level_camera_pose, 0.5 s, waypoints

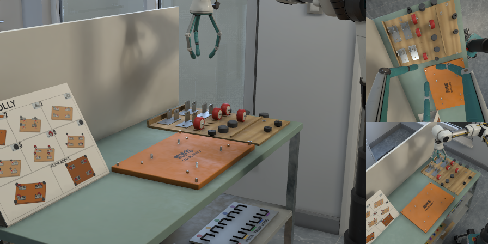R 66 342 2087, 0 100 0, 27 0 -96, 56, tips 0 -35 200, 30 17 200, -30 17 200. Base. Camera 636, 0 27 96, 100 0 0
R516585772500600500527500404056t500500500i500500500m500500500 B500500500

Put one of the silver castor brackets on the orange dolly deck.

R513593775501600498473498404056t500501500
